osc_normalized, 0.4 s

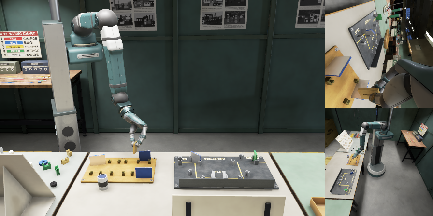R 153 -588 126, -37 -54 -75, 75 -65 9, 2, tips 15 36 124, 21 51 126, 4 54 125. Base. Camera -171 -1711 728, 35 87 -35, 92 -38 -2

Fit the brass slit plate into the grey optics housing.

[0.504, -0.118, 0.001, 0.001, 0.002, 0.181, 0.99, 0.000, 0.000, 0.000, 0.000, 0.000, 0.000, 0.000, 0.000, 0.000, 0.000, 0.000, 0.000]
